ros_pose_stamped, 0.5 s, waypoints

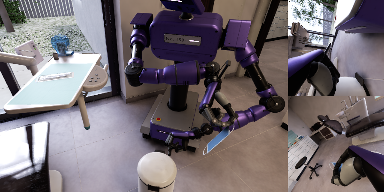R 748 365 773, 51 75 -43, 73 -64 -24, 0, tips 29 74 196, 32 91 198, 11 76 116, -17 73 104, -38 71 94. L 588 71 242, 65 -25 -72, 18 97 -18, 0, tips 36 -77 140, 30 -83 218, 10 -76 130, -17 -70 116, -39 -68 104. Camera 1483 196 1354, -78 -30 -55, -35 94 0
right_pose: {position: {x: 0.7479, y: 0.3648, z: 0.7729}, orientation: {x: -0.794, y: -0.288, z: -0.436, w: 0.312}}
right_gripper: {position: 0.0000}
right_thumb: {thumb_x: 0.0288, thumb_y: 0.0738, thumb_z: 0.1961}
right_index: {index_x: 0.0322, index_y: 0.0910, index_z: 0.1976}
right_middle: {middle_x: 0.0115, middle_y: 0.0762, middle_z: 0.1165}
right_ring: {ring_x: -0.0172, ring_y: 0.0730, ring_z: 0.1041}
right_little: {little_x: -0.0376, little_y: 0.0710, little_z: 0.0942}
left_pose: {position: {x: 0.5875, y: 0.0708, z: 0.2423}, orientation: {x: 0.049, y: 0.925, z: -0.119, w: 0.358}}
left_gripper: {position: 0.0000}
left_thumb: {thumb_x: 0.0363, thumb_y: -0.0770, thumb_z: 0.1404}
left_index: {index_x: 0.0302, index_y: -0.0834, index_z: 0.2178}
left_middle: {middle_x: 0.0105, middle_y: -0.0765, middle_z: 0.1297}
left_ring: {ring_x: -0.0174, ring_y: -0.0701, ring_z: 0.1157}
left_little: {little_x: -0.0389, little_y: -0.0676, little_z: 0.1044}

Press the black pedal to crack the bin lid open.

right_pose: {position: {x: 0.7477, y: 0.3649, z: 0.7268}, orientation: {x: -0.793, y: -0.288, z: -0.437, w: 0.312}}
right_thumb: {thumb_x: 0.0292, thumb_y: 0.0778, thumb_z: 0.1941}
right_index: {index_x: 0.0335, index_y: 0.0864, index_z: 0.1954}
right_middle: {middle_x: 0.0113, middle_y: 0.0765, middle_z: 0.1171}
right_ring: {ring_x: -0.0173, ring_y: 0.0730, ring_z: 0.1040}
right_little: {little_x: -0.0370, little_y: 0.0710, little_z: 0.0937}
left_pose: {position: {x: 0.5876, y: 0.0707, z: 0.1959}, orientation: {x: 0.049, y: 0.925, z: -0.119, w: 0.359}}
left_thumb: {thumb_x: 0.0363, thumb_y: -0.0769, thumb_z: 0.1402}
left_index: {index_x: 0.0301, index_y: -0.0832, index_z: 0.2182}
left_middle: {middle_x: 0.0105, middle_y: -0.0766, middle_z: 0.1297}
left_ring: {ring_x: -0.0175, ring_y: -0.0701, ring_z: 0.1156}
left_little: {little_x: -0.0389, little_y: -0.0677, little_z: 0.1044}
